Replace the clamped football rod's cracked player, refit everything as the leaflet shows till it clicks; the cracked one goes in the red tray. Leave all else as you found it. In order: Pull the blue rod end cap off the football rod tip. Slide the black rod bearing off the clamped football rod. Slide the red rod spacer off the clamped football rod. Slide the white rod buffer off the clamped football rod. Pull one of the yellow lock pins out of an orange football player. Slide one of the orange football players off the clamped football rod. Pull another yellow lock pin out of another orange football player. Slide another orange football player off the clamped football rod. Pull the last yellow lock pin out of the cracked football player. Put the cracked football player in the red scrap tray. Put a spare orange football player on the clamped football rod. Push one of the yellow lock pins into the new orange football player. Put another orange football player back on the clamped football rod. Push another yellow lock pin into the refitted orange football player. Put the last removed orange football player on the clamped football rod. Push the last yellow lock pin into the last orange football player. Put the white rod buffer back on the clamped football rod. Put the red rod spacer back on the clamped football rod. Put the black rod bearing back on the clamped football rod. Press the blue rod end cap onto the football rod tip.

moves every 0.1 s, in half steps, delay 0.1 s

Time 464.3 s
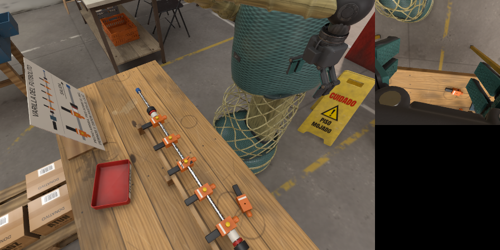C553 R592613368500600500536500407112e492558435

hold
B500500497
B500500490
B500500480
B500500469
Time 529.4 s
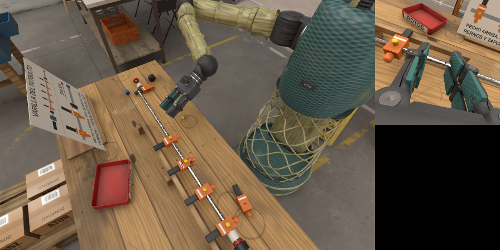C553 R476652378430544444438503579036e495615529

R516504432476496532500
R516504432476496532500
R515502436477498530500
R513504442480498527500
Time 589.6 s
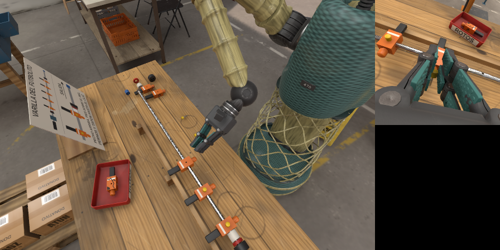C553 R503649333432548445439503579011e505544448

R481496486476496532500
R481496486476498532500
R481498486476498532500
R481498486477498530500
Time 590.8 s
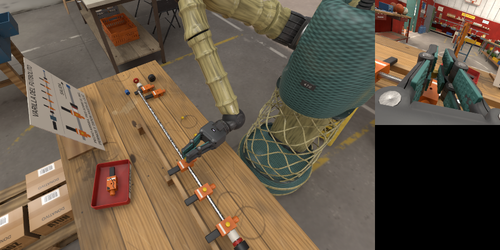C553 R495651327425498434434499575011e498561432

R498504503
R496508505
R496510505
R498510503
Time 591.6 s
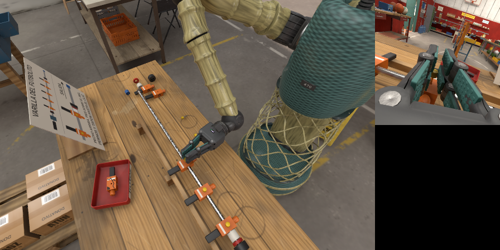C553 R495654328425498434434499575011e497563432

R500502500
hold
R500502500
R500508500
R500514500
R500520500500500500500
R500522500
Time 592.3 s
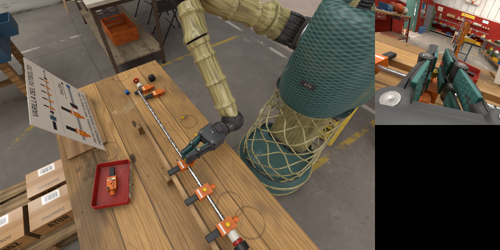C553 R495655328425498434434500575011e497565431

R500522500
R498524499
hold
hold
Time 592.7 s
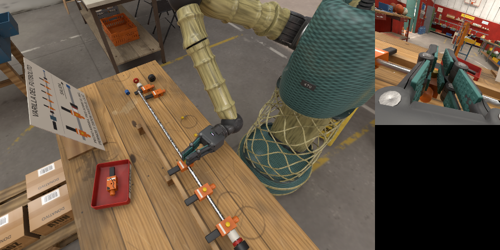C553 R495658328425497434434500575011e496567430

R498508499
R498504499
R498500499
R500498500
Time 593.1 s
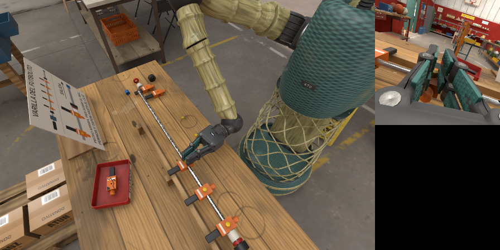C553 R495658328425498434434500575011e496567430

hold
R500498500
hold
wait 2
R500500500500500500518
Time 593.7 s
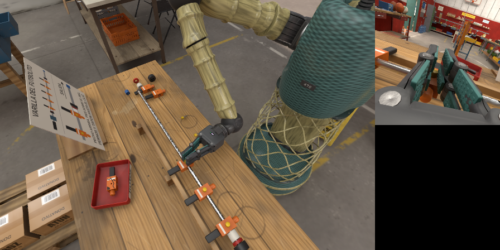C553 R495658328425499434434500575011e496567431

hold
R500502500
hold
hold
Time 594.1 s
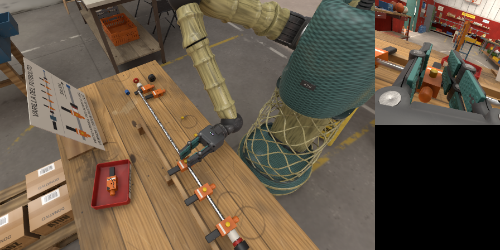C553 R494658328425499434434500575029e496567431

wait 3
R501500498
hold
R503500500
Re505496494
hold
R501498498
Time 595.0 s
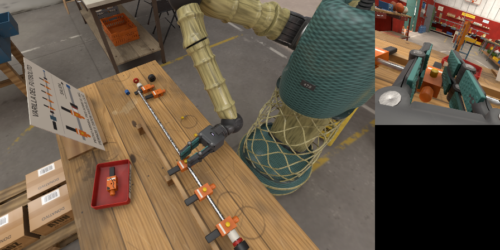C553 R495658328425498434434500575029e497566430

R503488502
R507474508500502500521
R509466514502502497500
R506468522506500492500
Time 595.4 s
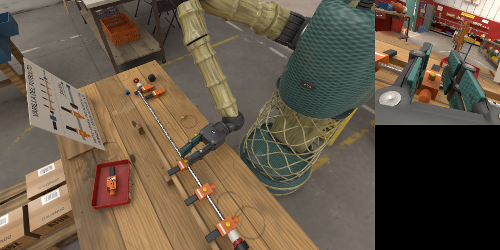C553 R496653329424500435435500576041e497563433

R496480535511502486500
R491494546516502479500e505460571
R489500552520502473500e508456583
R488498556523504470500e511454593
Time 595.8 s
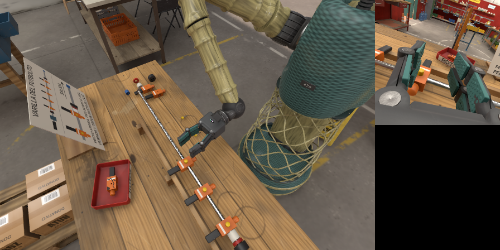C553 R494651338425518437436501577050e498554448

R487498558523504470500e515456594
R487500558523502470500e522456591
R488500556523502470500e528454583
R488498556523504470500
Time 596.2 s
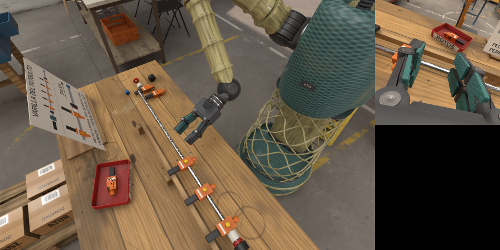C553 R492651351431544443438503578050e502545468

R488500556523504470500
R490500557523504470500
R488500559523504470500
R488498559523504470500
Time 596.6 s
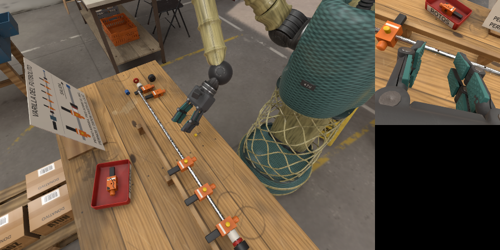C553 R489652364442567454441504580050e511535481

R485500564526504469500e571428515
R482502571526504469500e574428505
R476502582524504471500e562446517
R468502593523504472500e535476544
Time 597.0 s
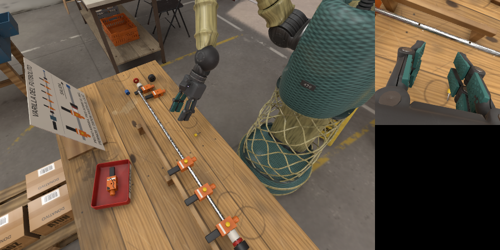C553 R485652380458585468443503582050e524523487

R463504600519504474500
R461508603517504478500
R461510603517502480500
R462510601517502480500
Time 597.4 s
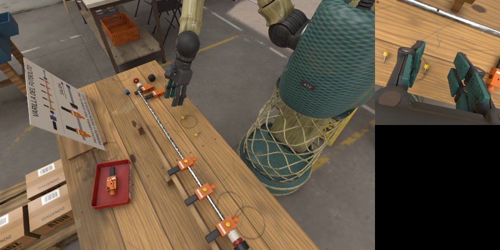C553 R478653399472593477446504584050e525526501

R462510601517502480500
R461508603517502480500
R461510603519502482500
R462510601519502482500
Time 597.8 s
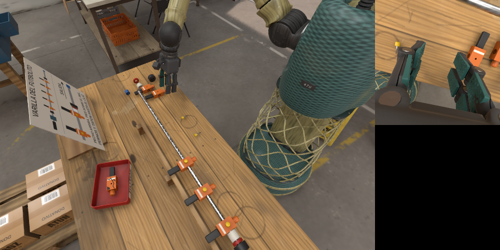C553 R469655423487599489447503585050e523540524

R464516595518504483500
R467526585515504484500
R476546562511502488500
R487562538510500493500
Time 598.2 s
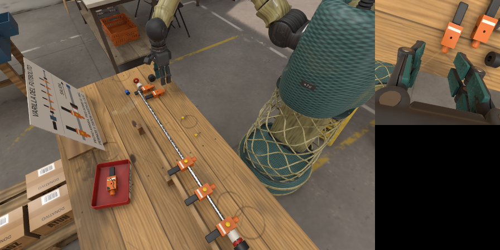C553 R462661440499600497449502586050e521547531

R494556518
R499536504
R502516501
hold
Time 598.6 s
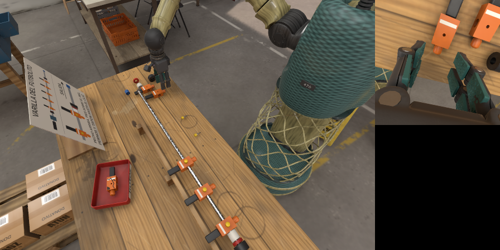C553 R461670443500600500449500586050e518550529

hold
hold
hold
R501510498500504500500
R501522496500508500500
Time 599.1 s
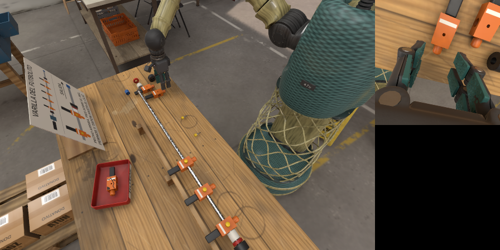C553 R462671443500600500450500586050e517550529

R501538496500510500500
R500548497500508500500
R501542498
R501526498
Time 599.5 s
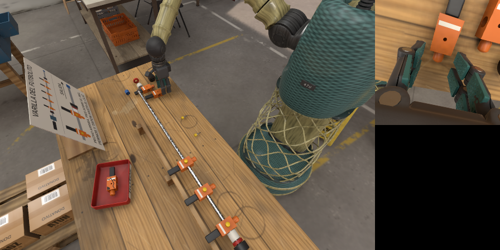C553 R461679442501600500454500589050e514552526

R503510500
hold
hold
R500500500500500500460
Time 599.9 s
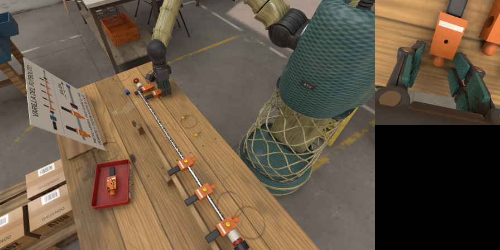C553 R462681442500600500454500589050e513553525

R500500500500500500460
R501500498500500500460
R501498498499500502490
R501498498500500500490
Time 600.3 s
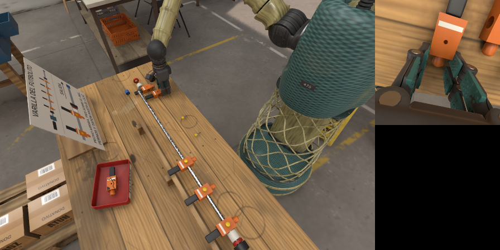C553 R461681442500600500454500589033e513553525

R500498500500500500490
hold
hold
hold
hold
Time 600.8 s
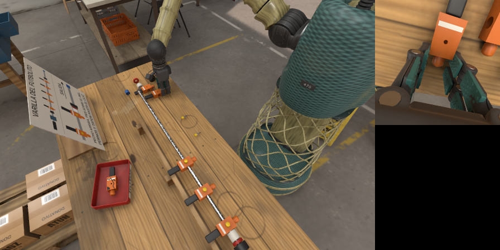C553 R461681442500600500454500589033e513553525

hold
R501486498
R502468501
R499444504
R494428511499498502500
